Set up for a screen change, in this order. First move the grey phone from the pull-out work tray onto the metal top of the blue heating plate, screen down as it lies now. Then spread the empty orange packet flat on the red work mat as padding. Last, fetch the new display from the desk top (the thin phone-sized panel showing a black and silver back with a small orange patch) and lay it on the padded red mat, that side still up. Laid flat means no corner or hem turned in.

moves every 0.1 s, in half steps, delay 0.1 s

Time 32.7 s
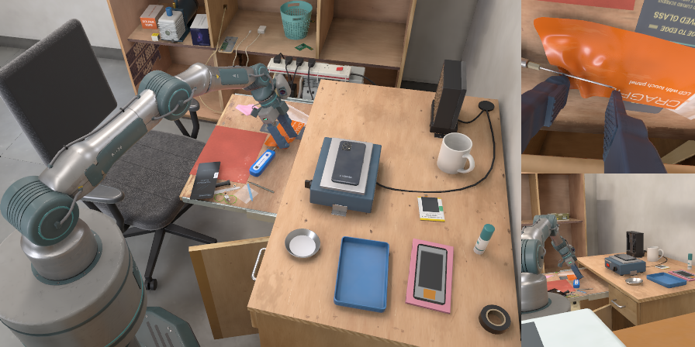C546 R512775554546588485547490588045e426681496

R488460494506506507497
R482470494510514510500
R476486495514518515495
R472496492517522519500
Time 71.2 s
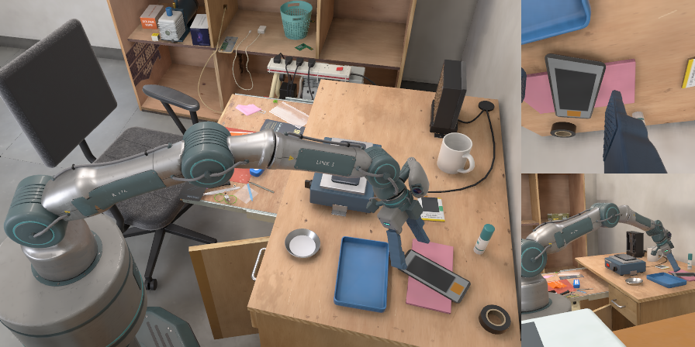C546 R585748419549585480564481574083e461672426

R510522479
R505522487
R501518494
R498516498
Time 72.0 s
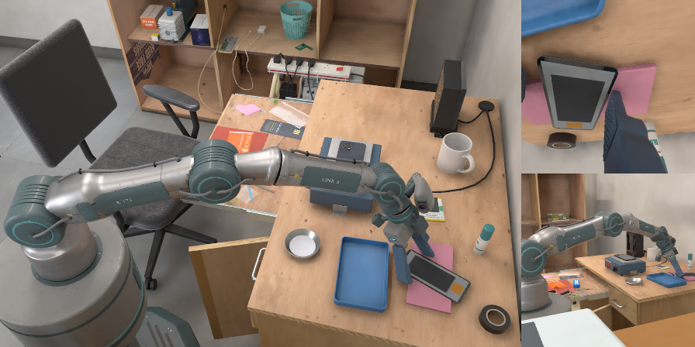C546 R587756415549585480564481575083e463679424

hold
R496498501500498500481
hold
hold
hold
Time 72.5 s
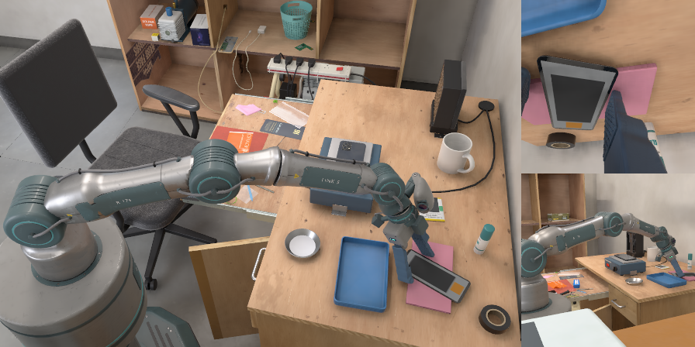C546 R587755415549585480563481575070e463679424

hold
R496500501
hold
R496500501502500500490
R496498501
R494494501
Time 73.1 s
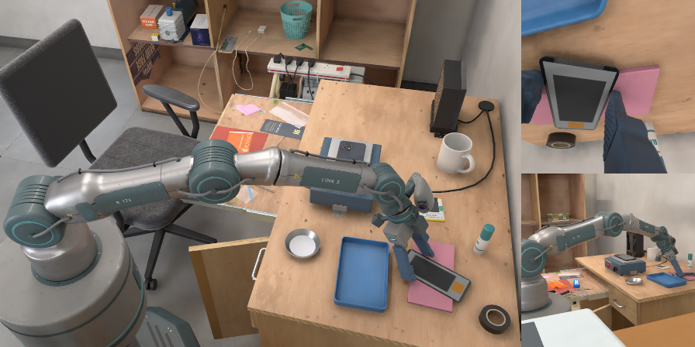C546 R587755415549585480563481575070e463679424

R492484502
R490472500
R487464499
R485464499
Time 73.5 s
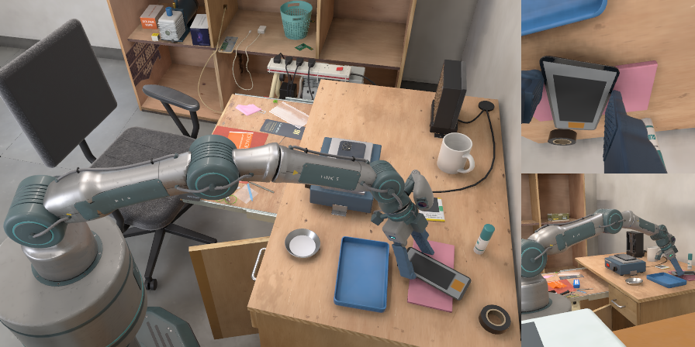C546 R586752415549585481563480575069e461674423

R488468501
R490476502
R494486501
hold
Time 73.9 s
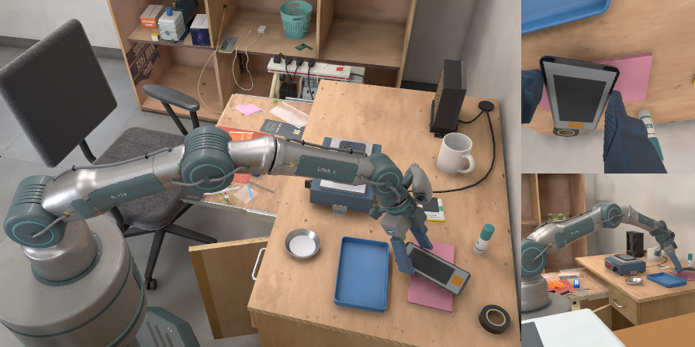C546 R585747415549585481563480575069e460670423

hold
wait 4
R493496504
hold
hold
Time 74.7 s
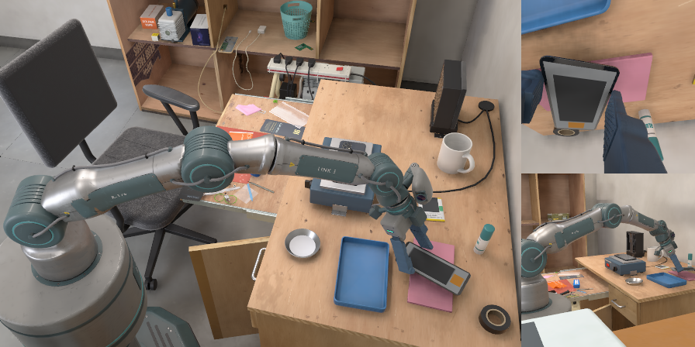C546 R584747415549585481563480575069e460669424

hold
hold
R488486509496498499500
R476474520494494499500
R459454538489488498500
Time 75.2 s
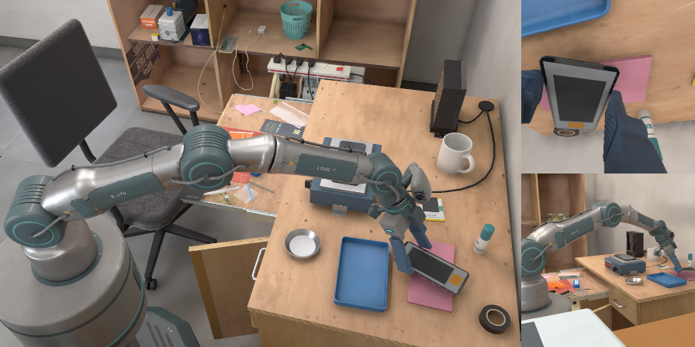C546 R583746416550585480562481576069e458665425

R446442549485482499500
R435434558483478498500
R430436563483476498500
R427446566485474499500
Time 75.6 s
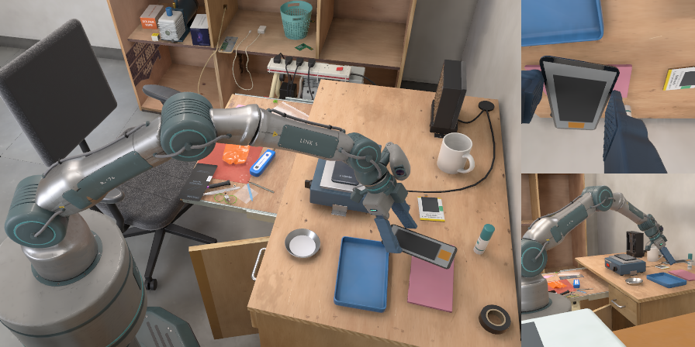C546 R572735427554581479551489585069e447644431

R424456571485472499500
R421468576487470499500
R419474578487468499500
R417476578489466498500
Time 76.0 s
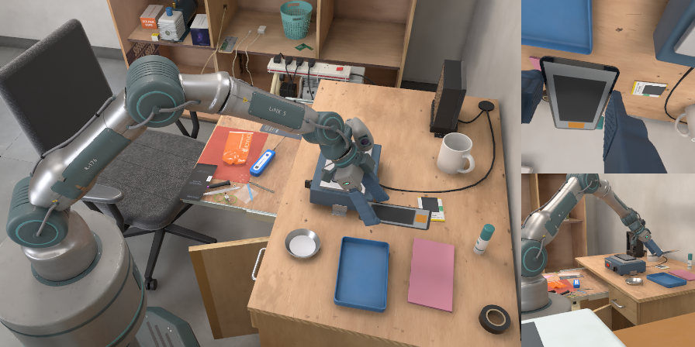C546 R556727442560578483531497595069e434629436

R417478578491466498500
R417480578494466499500
R418486580494466499500
R418496580496464499500
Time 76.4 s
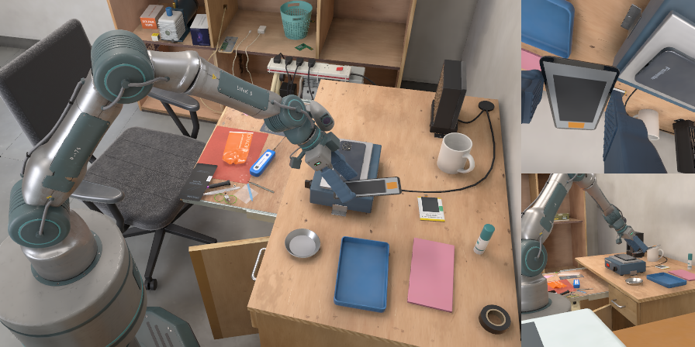C546 R540723458565576493507503600069e421619439

R416506581496462501500
R415512579497462503500
R416516581498462502500
R416518581499460504500
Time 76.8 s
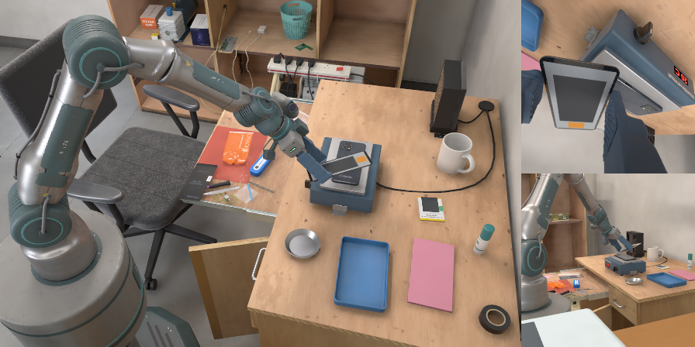C546 R522724475565576508480507598069e412614441

R416518581501460504500
R415520579501462504500
R415522579501462504500
R417530576501460506500
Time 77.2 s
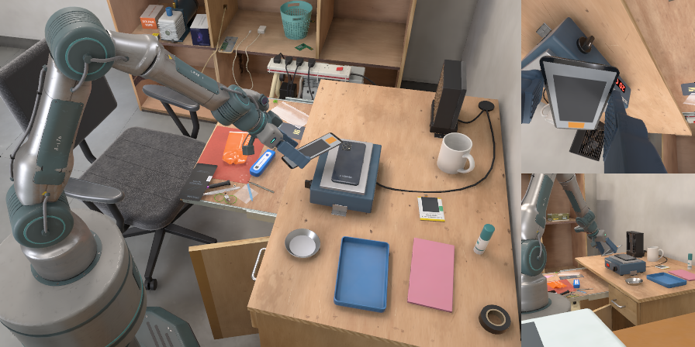C546 R505728492558578524454507589069e407611443

R418540574500460508500
R422552569500462510500
R423558569499464513500
R425560566499462515500
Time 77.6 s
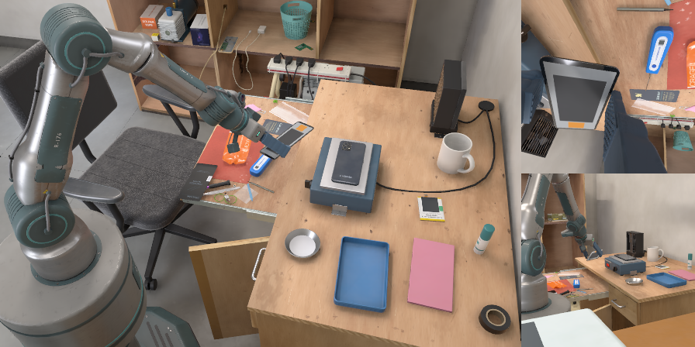C546 R488736507545581538431504572069e407613448

R425560566499462515500
R426560564499462515500
R426558564499464515500
R428556562497464515500
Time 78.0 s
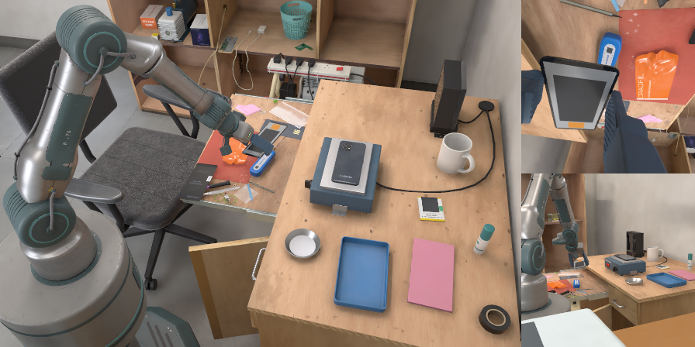C546 R473749521525585546414497551069e411619457

R430556561497464513500
R431554559499464513500
R436548554499468513500
R454534539500476508500
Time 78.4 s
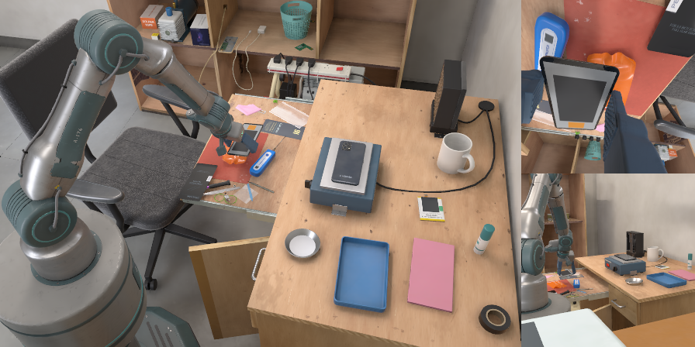C546 R458761533504588548405489528069e415627467

R471522525499484506500
R486508511500492502500
hold
R500496498502500500500
